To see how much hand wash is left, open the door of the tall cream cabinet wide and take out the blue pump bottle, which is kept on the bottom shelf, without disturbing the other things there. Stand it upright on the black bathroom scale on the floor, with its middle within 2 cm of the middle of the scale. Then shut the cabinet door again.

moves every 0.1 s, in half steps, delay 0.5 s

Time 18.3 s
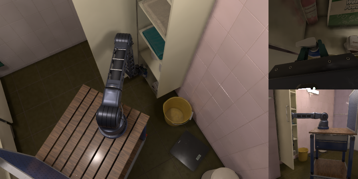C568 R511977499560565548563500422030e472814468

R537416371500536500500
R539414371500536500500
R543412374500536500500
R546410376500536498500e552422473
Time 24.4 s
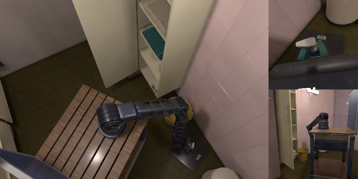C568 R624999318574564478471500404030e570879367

Re521484453
Re528480432
Re528478424
Re525482419
Re523484419
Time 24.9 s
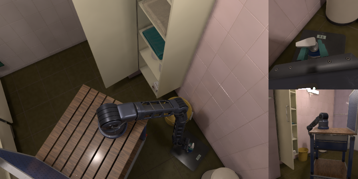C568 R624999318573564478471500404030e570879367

Re519486418
Re515488417
R502502500e510494419
R502520500e498516441
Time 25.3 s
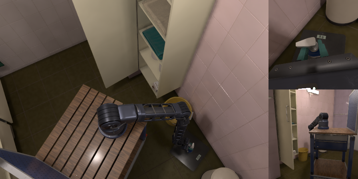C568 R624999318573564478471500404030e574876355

R502540502
R500550502
R500544502
R498530500
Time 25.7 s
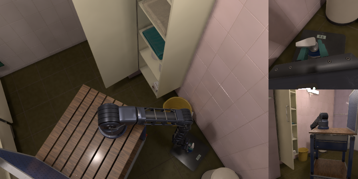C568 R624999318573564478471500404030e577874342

hold
hold
hold
R500502500502500502516
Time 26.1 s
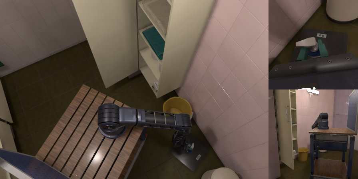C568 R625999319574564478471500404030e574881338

hold
hold
hold
hold
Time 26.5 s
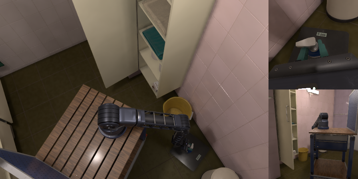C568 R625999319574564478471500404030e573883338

R500500500
R496498501
R474492508
R448482517500500498500
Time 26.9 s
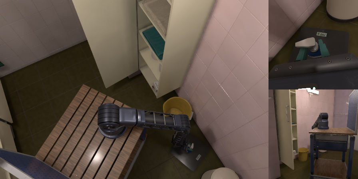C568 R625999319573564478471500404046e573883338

R428458526499494496500
R423432535497486491500
R428402542498476487500e529432534
R437382548499468484500e530424536
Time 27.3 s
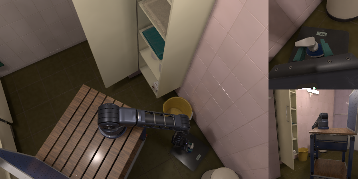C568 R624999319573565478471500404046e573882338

R444370553501460484500
R451364556501458484500
R457362557503456484500
R465360559502456486500
